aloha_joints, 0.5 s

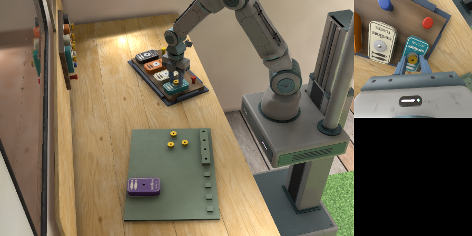R joints 21 27 -21 116 16 39 -95, 424 -271 67, 0 0 -100, -68 73 0, 34. Torso joints 489. Base. Camera 767 1180 1174, -17 -73 -66, -97 24 -1
[0.361, 0.474, -0.361, 2.026, 0.277, 0.679, -1.651, 0.31, 0.489, 0.000, 0.000, 0.000]

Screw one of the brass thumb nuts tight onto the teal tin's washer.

[0.463, 0.462, -0.235, 2.022, 0.180, 0.672, -2.147, 0.31, 0.489, 0.000, 0.000, 0.000]
